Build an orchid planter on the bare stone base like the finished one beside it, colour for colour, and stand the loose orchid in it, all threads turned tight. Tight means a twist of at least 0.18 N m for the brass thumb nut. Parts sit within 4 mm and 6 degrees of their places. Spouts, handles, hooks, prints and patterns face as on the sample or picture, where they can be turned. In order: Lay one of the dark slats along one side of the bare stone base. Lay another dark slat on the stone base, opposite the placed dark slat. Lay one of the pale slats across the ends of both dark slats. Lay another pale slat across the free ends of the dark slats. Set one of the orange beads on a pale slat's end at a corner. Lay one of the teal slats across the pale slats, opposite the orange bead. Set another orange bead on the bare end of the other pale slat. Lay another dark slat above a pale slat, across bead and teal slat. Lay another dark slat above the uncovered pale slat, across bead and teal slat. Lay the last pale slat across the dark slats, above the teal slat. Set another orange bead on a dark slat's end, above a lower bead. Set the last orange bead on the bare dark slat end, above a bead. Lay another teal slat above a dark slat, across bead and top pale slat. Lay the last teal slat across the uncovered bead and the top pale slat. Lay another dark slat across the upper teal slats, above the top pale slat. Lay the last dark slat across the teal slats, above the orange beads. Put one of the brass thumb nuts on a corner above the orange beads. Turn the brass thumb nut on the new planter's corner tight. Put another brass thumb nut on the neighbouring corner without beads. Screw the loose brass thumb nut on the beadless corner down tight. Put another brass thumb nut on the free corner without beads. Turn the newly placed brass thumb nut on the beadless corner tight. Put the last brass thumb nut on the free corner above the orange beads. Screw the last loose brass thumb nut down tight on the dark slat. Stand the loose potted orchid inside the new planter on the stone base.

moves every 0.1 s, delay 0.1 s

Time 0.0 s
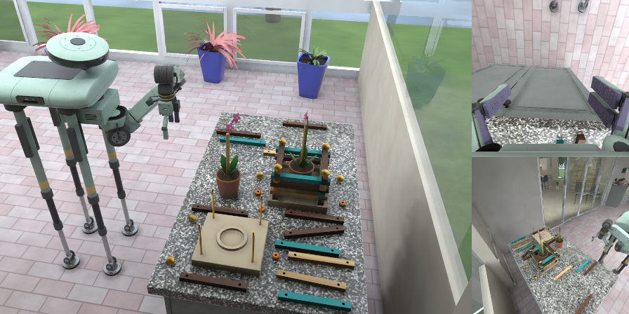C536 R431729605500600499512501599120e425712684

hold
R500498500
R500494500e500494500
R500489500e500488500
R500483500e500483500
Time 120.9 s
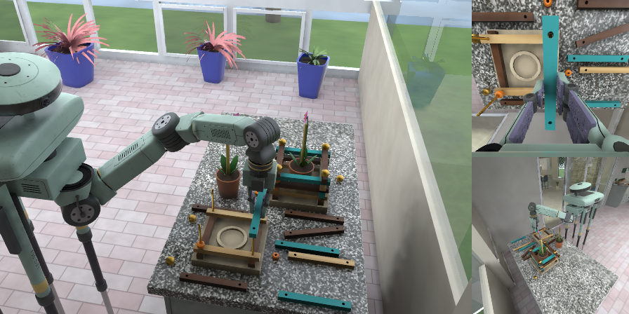C536 R514700460500600500598500481019e449672513

R500506500
R500505500
R500503500
R500502500
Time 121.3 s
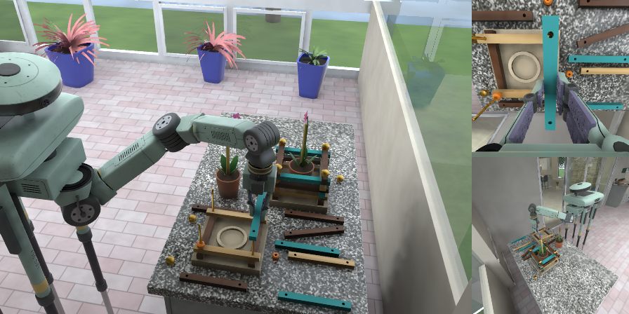C536 R514703460500600500598500481019e450673514

R500501500
hold
hold
R500512500
R500524500
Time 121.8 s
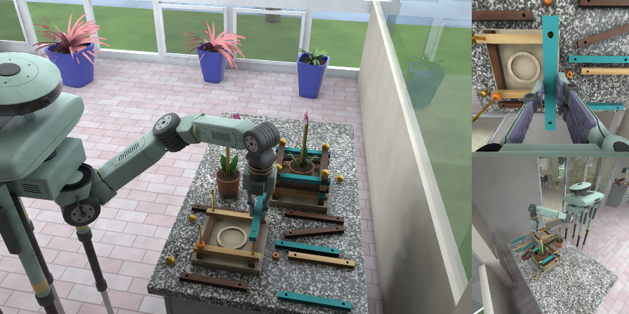C536 R514703460500600500598500481019e450674515

R500529500
R500528500
R500528500
R500527500
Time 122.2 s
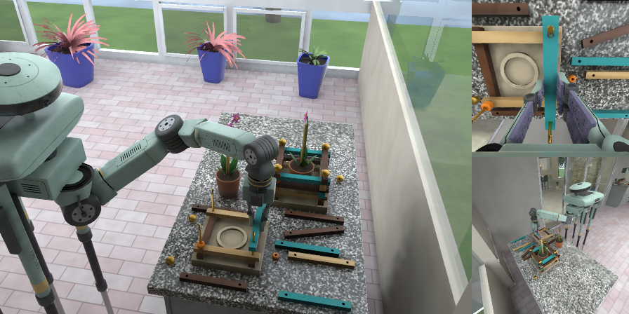C536 R514714460500600500598500481019e450678519

R500518500e502511506
R500508500
R500502500
hold
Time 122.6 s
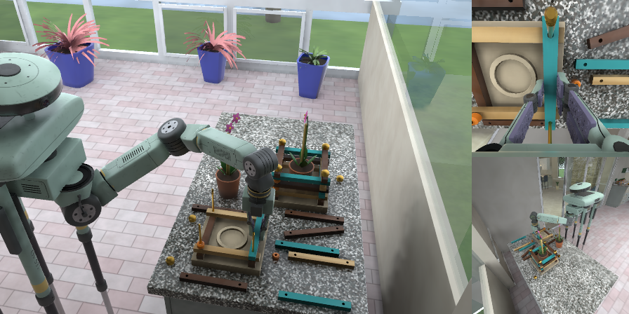C536 R514722460500600500598500481019e451682521

hold
R500501500500500500518
hold
hold
hold
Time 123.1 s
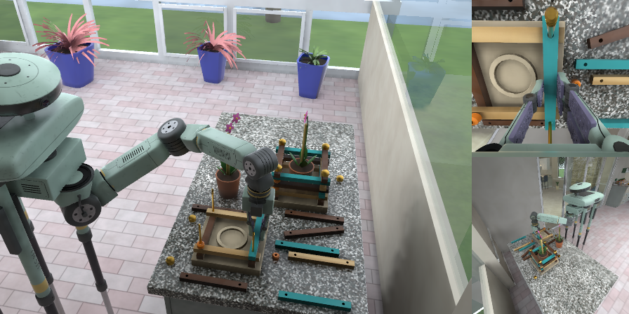C536 R514723460500600500598500481020e451682522

hold
hold
R500495500
R500488500
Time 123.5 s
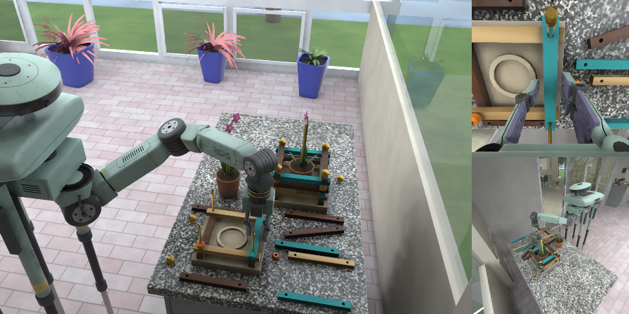C536 R514723460500600500598500481037e451682522

R500477500
R499467499
R498461499
R497461499
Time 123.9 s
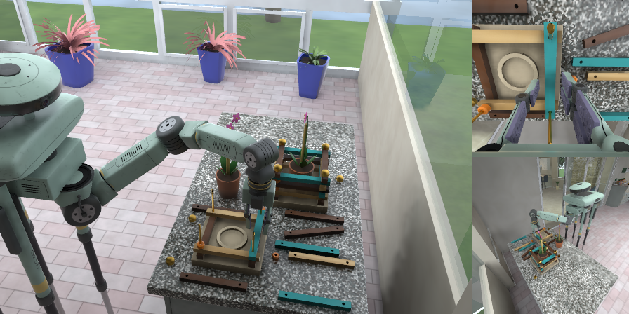C536 R514716460500600500598500481037e450678519

R496468499
R497477499
R499486500
hold
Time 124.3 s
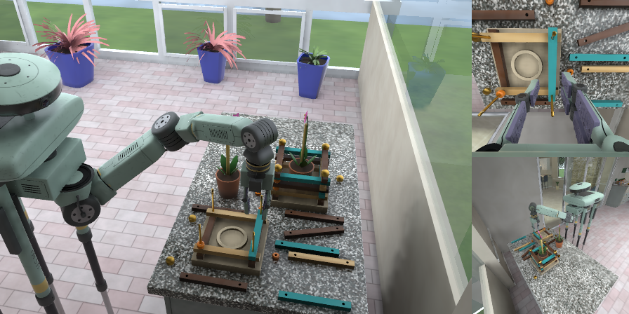C536 R513700459500600499598500481037e449672514

hold
hold
hold
B499501500
B492504500
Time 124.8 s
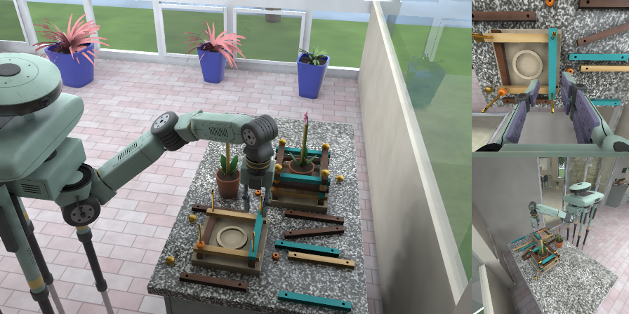C536 R513698459500600500598500481037e449672513

B478510500
B464517500
B455522500
B454523500
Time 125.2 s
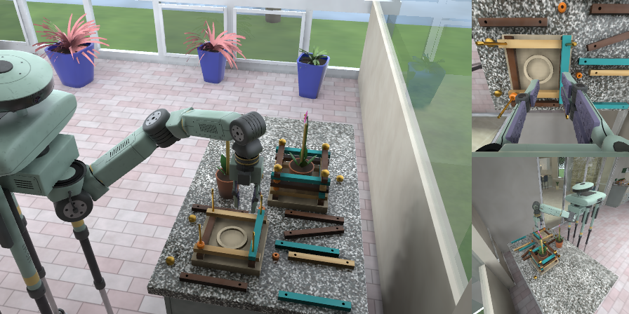C536 R505699464500600500598500481037e441672518

B459520500
B470514500
B486507500
hold
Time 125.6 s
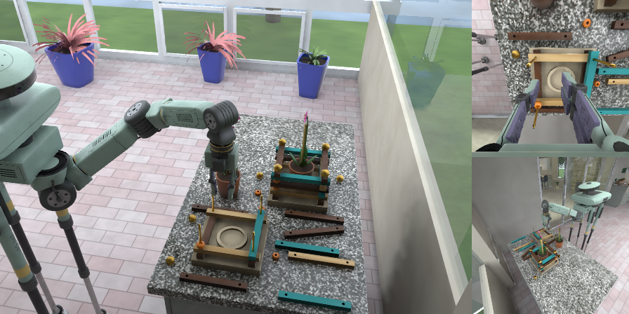C536 R489698476500600499598500481037e425672530

hold
hold
hold
hold
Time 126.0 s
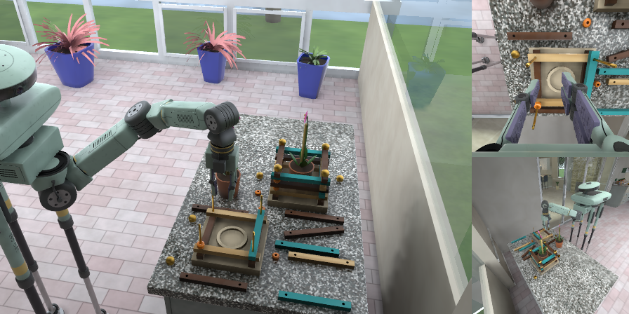C536 R489698476500600500598500481037e425672530

hold
R497494496495502500500
R494486491489504501500
R490477486483507502500
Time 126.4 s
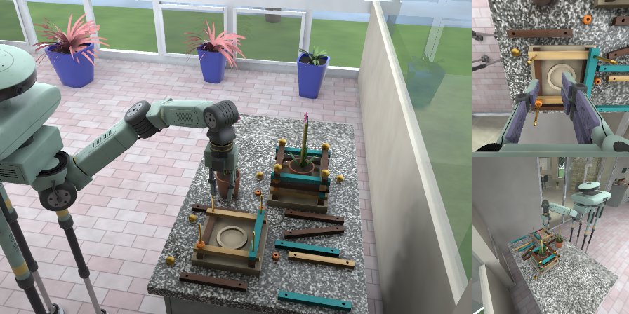C536 R488696475500600495598499479037e425672531

R486469482478510502500
R481460481474513501500
R478456481472515501500
R476454482471517501500
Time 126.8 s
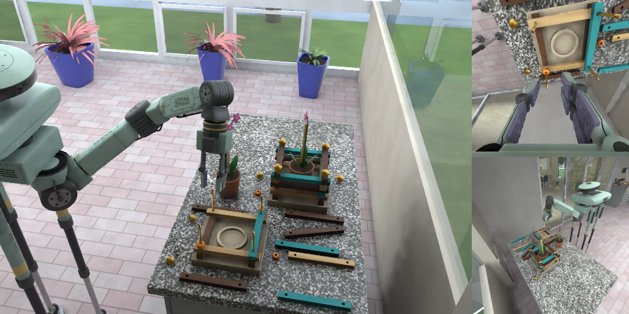C536 R481682468493592462593493465037e424674535

R474454483472518501500
R472454485473519501500
R471454486473520501500
R469456487473522500500
